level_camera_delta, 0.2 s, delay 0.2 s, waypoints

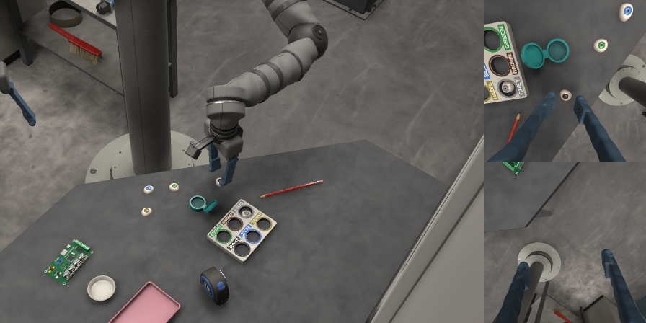R -463 1052 879, 0 100 0, -96 0 -29, 124. L 36 1203 883, 0 100 0, -57 1 82, 33. Camera 2048, 6 79 61, 100 -7 0

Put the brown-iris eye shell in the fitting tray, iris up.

R500500500 L499516501500500500497
